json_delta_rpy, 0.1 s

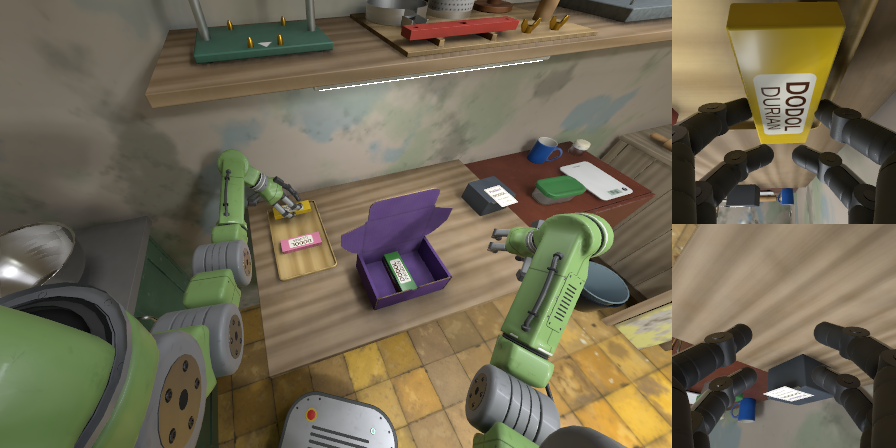R 580 -363 127, 52 -11 -85, 22 98 0, 43, tips 18 -30 147, 18 29 147, -18 29 147, -18 -30 147. L 683 282 53, 31 -50 -81, 88 48 3, 41, tips 19 28 146, 18 -29 146, -18 -15 143, -18 15 143. Base. Camera 109 16 690, 63 13 -77, 20 -98 0

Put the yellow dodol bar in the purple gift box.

{"right": {"grip": 0.35}, "left": {"position": {"x": -1.0, "y": -0.3, "z": 0.2}, "grip": 0.21, "thumb": {"thumb_x": 0.0, "thumb_y": -1.9, "thumb_z": 0.0}, "index": {"index_x": 0.0, "index_y": 3.2, "index_z": -1.0}, "middle": {"middle_x": 0.0, "middle_y": 2.2, "middle_z": -0.5}, "ring": {"ring_x": 0.0, "ring_y": -2.2, "ring_z": -0.5}}}
